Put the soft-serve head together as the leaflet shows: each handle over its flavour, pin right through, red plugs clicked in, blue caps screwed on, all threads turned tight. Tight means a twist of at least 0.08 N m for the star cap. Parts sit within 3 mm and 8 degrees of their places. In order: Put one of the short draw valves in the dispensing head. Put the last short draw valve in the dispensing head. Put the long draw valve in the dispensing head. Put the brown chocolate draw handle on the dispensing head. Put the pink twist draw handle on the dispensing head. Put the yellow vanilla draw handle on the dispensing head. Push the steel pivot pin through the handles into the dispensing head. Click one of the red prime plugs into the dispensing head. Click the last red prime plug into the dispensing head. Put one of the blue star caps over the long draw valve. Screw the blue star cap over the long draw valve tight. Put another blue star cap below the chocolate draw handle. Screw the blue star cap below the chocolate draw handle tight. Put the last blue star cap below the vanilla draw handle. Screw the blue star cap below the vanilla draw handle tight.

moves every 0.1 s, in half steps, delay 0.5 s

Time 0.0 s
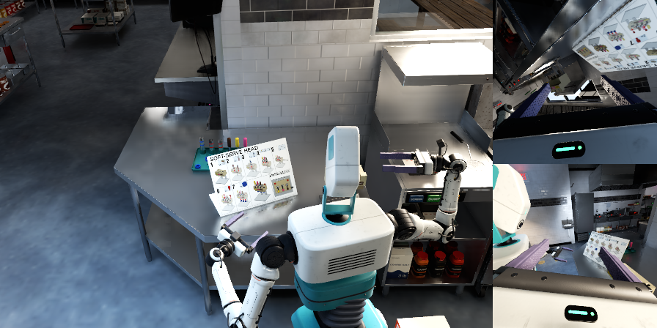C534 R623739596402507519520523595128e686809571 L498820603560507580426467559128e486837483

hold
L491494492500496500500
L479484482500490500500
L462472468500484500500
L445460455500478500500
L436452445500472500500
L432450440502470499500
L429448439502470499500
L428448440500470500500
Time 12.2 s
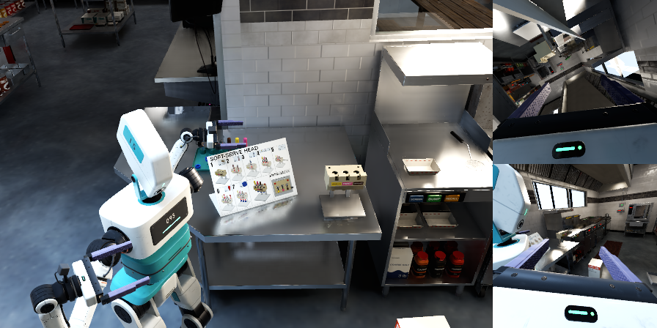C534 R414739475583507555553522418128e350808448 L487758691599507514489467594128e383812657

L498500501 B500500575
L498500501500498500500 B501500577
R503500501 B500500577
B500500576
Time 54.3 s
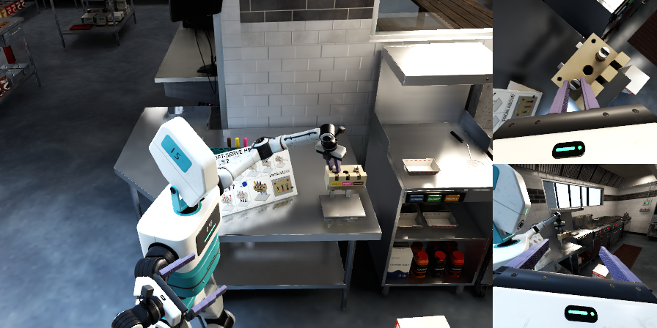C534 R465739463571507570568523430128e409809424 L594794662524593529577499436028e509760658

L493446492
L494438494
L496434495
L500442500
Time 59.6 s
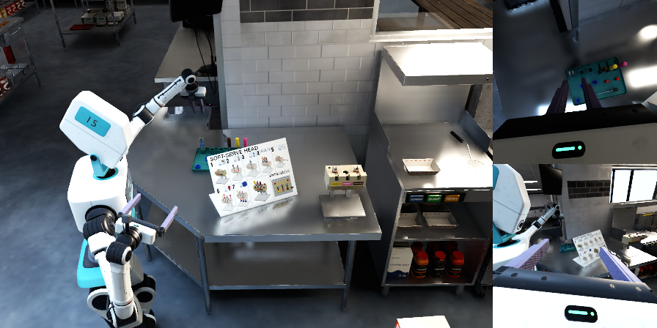C534 R414739545524507597594523474128e384809481 L422772779506593537599499485033e362750730

hold
R500500500
hold
hold
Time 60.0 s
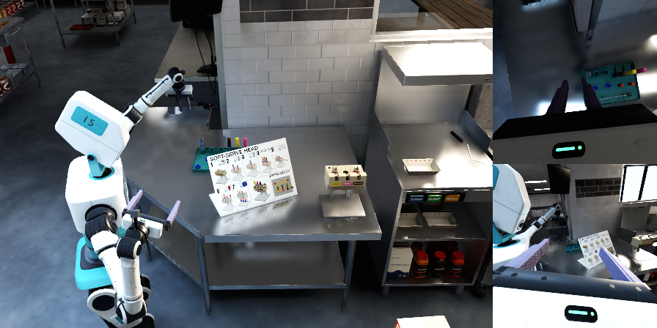C534 R414739550518507598596522481128e391809486 L406772785504593537600499492033e347750732

hold
L507520502500510500500
L514542504502522499503
L519562506502530499500
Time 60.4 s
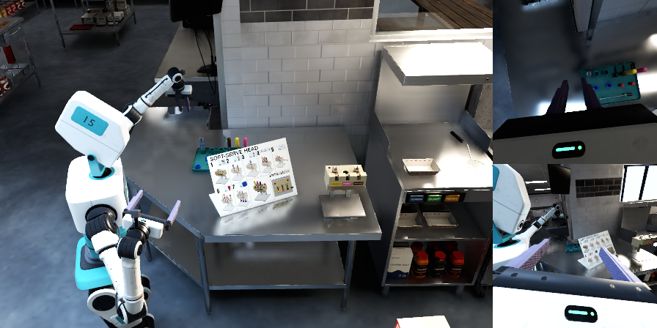C534 R415739550517507598596523482128e391808486 L406772785504593537600499492033e346750732

L523572507502534499505
L525576506502538499500
L525576505502538499500
L523576505499538498500
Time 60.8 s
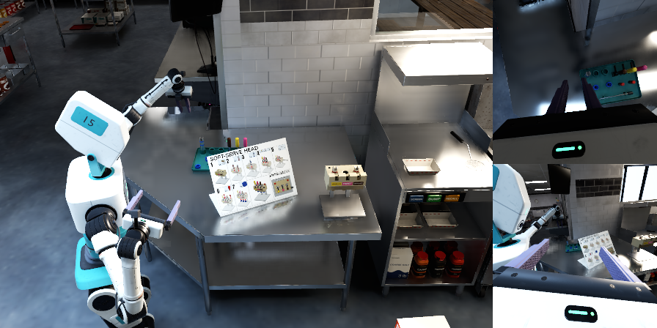C534 R415739550517507598596523482128e391808486 L407775785506593537599499486033e346751732

L523576507499538498500
L523574507502536499500
L523570505502532499500
L519558506501520497500
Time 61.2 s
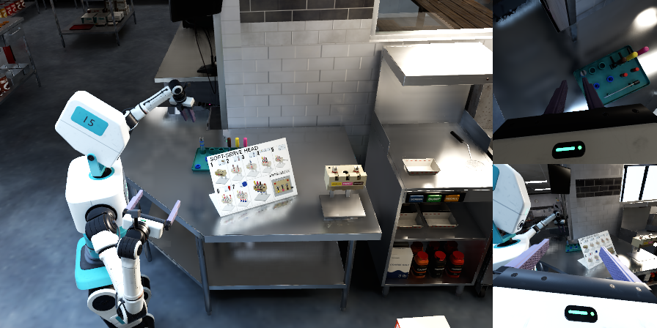C534 R415739550517507598596523482128e391808486 L411789786514592537593500464038e339760735

L514542510e502504499
L506522506500502500500
L503506501
hold
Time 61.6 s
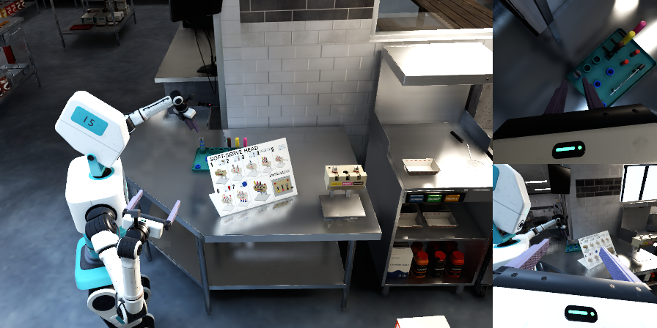C534 R414739550517507598596523482128e391808486 L417808788525592531577500436038e334766736

hold
hold
hold
L504514505
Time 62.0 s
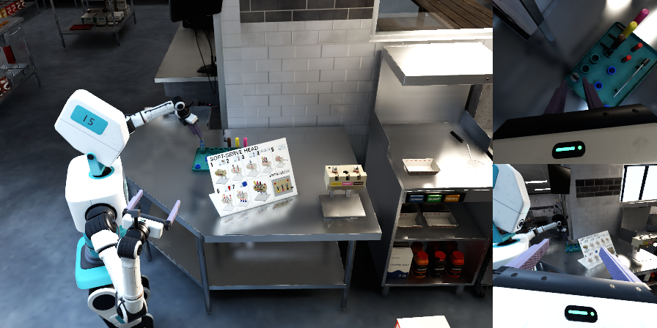C534 R415739550517507598596523482128e391808487 L419816789528591530573500431038e334767736

L510528511
L514538512
L514540512
L511536513
L509528510
L506516504
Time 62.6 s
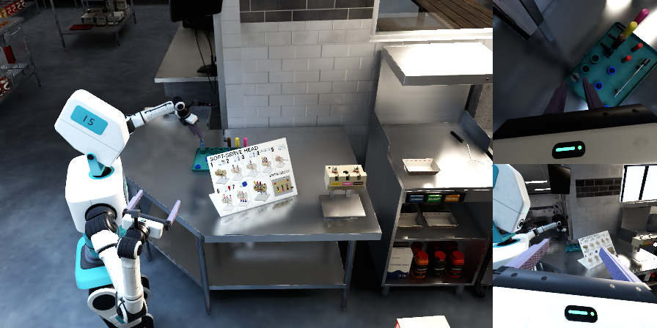C534 R415739550517507598596523482128e391808487 L420816789528591530573500431038e335768736

hold
hold
L500498500500500500462
hold
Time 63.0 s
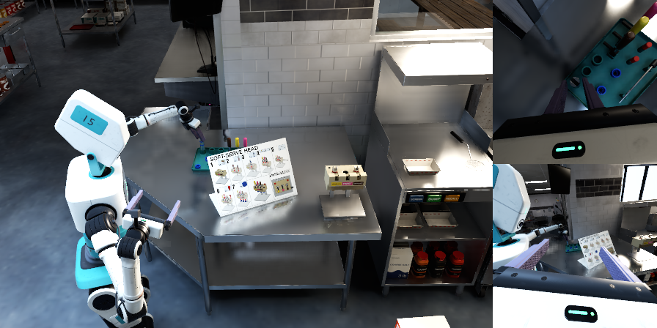C534 R415739550517507598596523482128e391808487 L423825793528591529573500431038e339770736

L500500500
hold
hold
hold
hold
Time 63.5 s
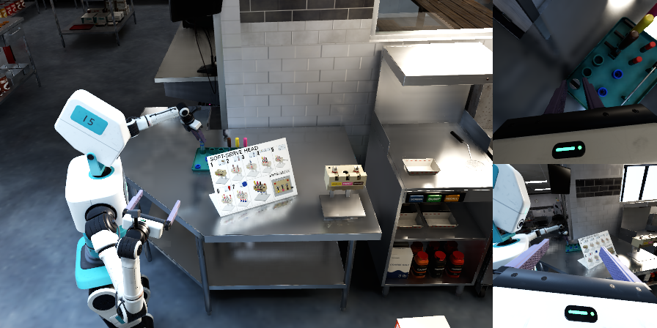C534 R415739550517507598596523482128e391808487 L423827793528591530573500431038e340771735

hold
L500482500
L500464500
L502446499
L502434499
L497430497
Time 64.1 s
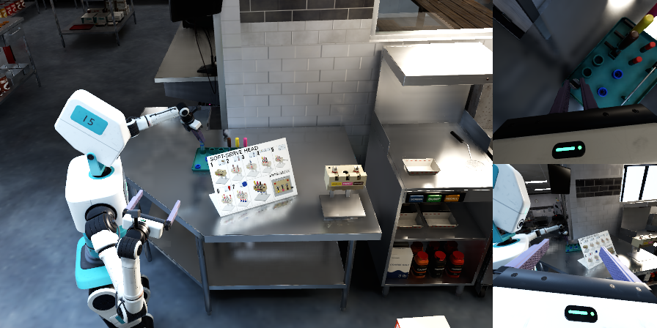C534 R415739550517507598596523482128e391808487 L423827793528591530573500431024e340771735

L494430494
L489424487e500470500
L485416480e494466500
L481408475
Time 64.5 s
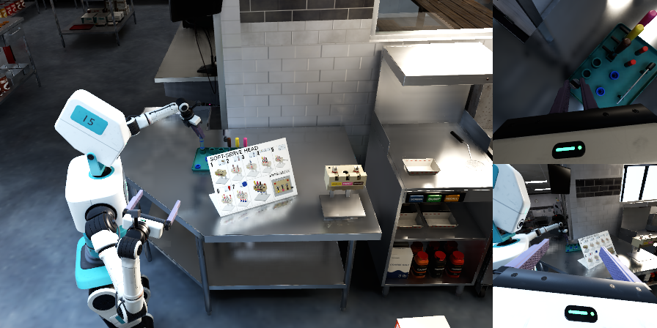C534 R415739550517507598596523482128e391808487 L423818793528591529573500431024e341769735

L481406473
L479408473
L481408475
L481406475
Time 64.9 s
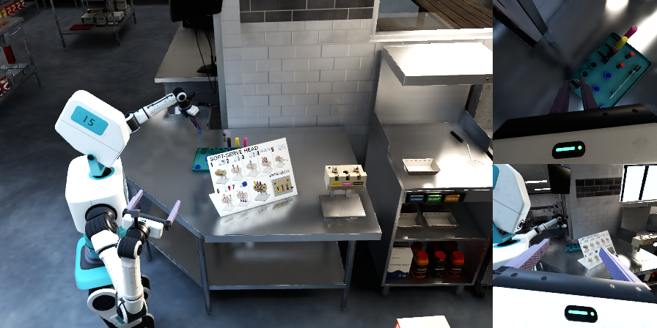C534 R415739550517507598596523482128e391809486 L422802791528591529573500431024e341764735

L481406473
L483410474
L484418478
L487438481
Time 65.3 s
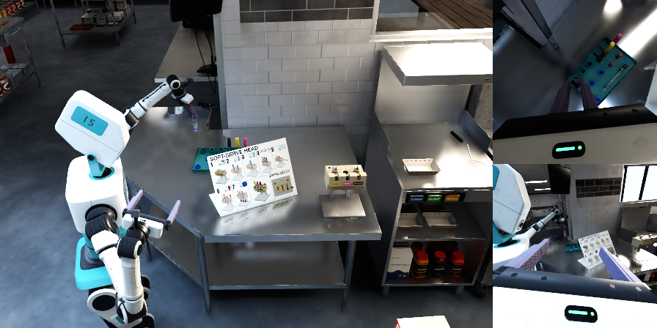C534 R415739550517507598596523482128e391808486 L417781785528591530573500432024e340757735

L492460488e505472490
L494480496
hold
hold
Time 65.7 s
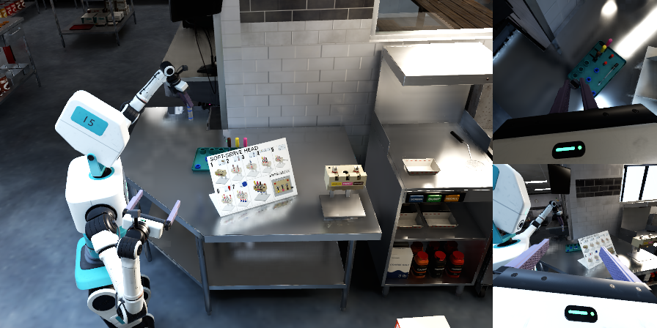C534 R415739550517507598596523482128e391808486 L413761779528591529573500431024e344749732

hold
hold
hold
B502500495
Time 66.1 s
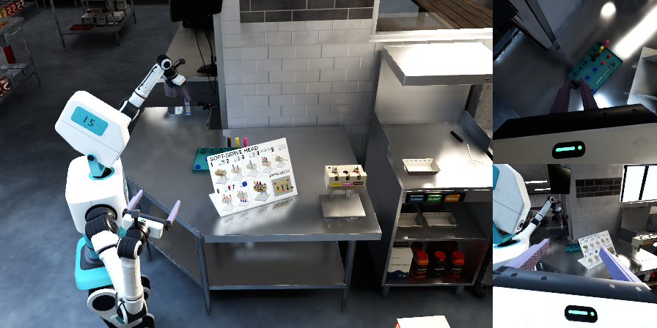C534 R415739550517507598596523482128e391809486 L411753777528591529573500432024e345743730

B504500487
B507500477
L503498497 B509500468
R499500498 L503498497 B512499460
R499500498 L504498499 B514499453
B517499445
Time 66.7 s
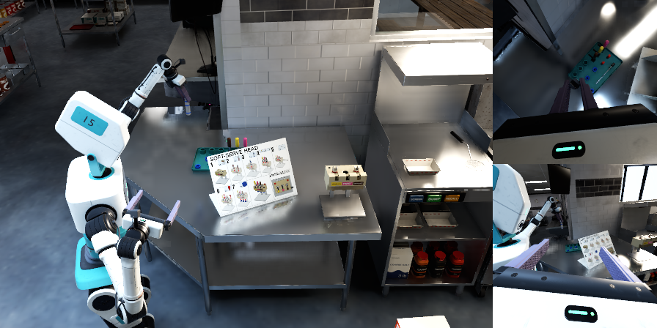C534 R414739550518507598596522481128e391808486 L412753777528591529572500431024e346743730

B519499438
L501500497 B520499433
B521499429
B522499425
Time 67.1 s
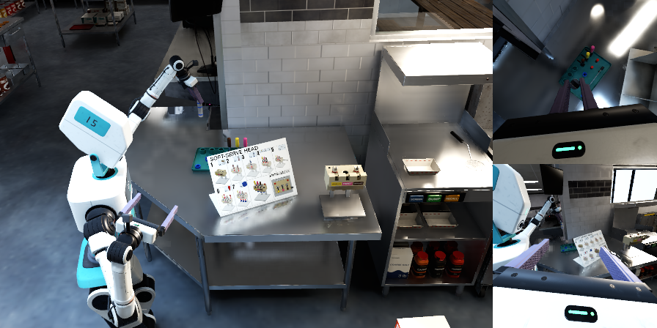C534 R413739543527507596593522472128e384808481 L433753769531591526566500425024e362743728

R499500498 B523498423
B524498421
B524498421
B523498422
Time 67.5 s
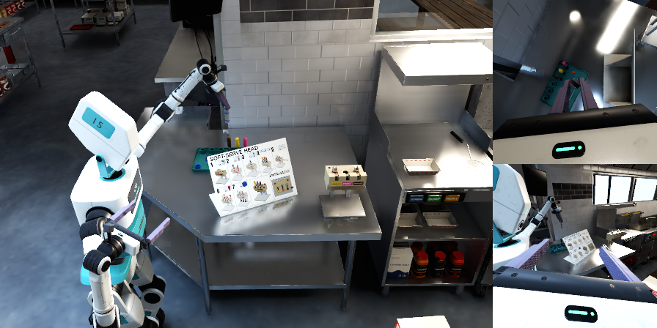C534 R410739529544507589586523455128e369808474 L472753748535592520550500414024e394743721

B522498424
B522499426
B521499430
L500498500 B519499436
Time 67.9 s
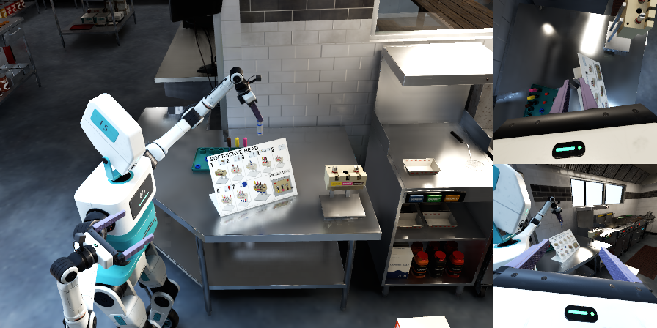C534 R401739514564507576573523436128e349808470 L513753711539592511529500404024e432743703

B517499442
B515499448
L499498503 B513499456
B511500464
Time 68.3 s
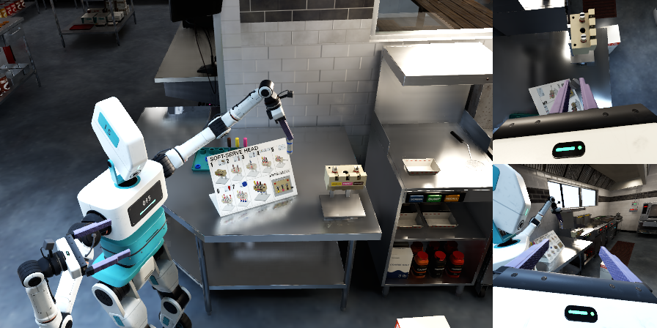C534 R389739500581507559556523420128e328808470 L545753666540591502505500400024e464743678

R501500502 B508500473
L499498503 B506500482
L499498503 B503500491
R500500500 L499498504 B504500500
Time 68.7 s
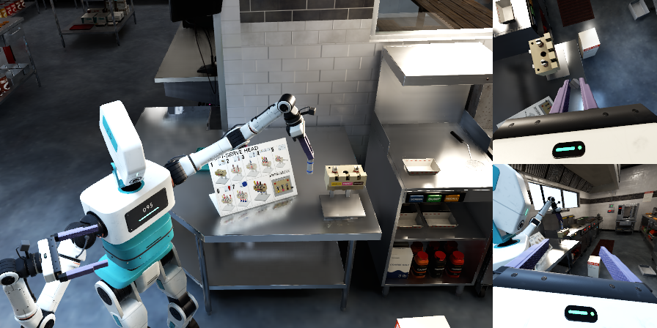C534 R378739492590507543540523411128e312808474 L561753626540591495487500401024e484743653

B511500509
B523500518
R505502496 B534501527
R507502496 L503504497 B544502535
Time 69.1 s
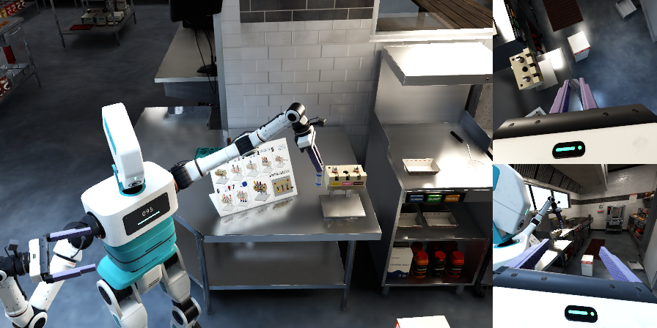C534 R373739489593507535533523408128e305808477 L567753608539591491478500402024e492743640

B552502541
B558502546
L502500499 B562503549
B564503550
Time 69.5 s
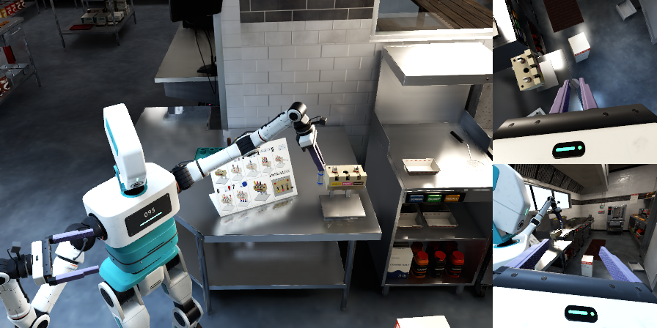C534 R376739487593507536534522409128e312808472 L568753608540591491479500402024e495743639

B563503550
B560503549
B556503546
B550502540
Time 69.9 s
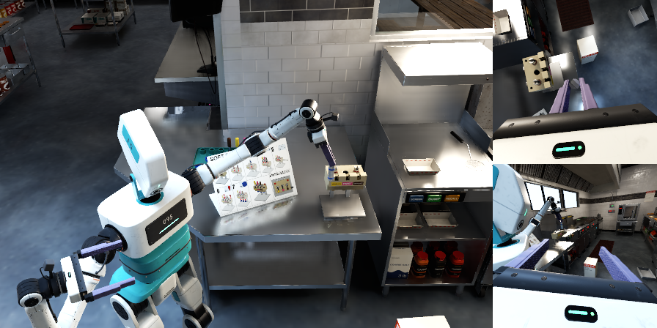C534 R408739473587507548546522414128e343808451 L582753619541591497492500400024e504743640

B543501534
B533501526
L497496499 B522500518
R494498502 L497496499 B511500509
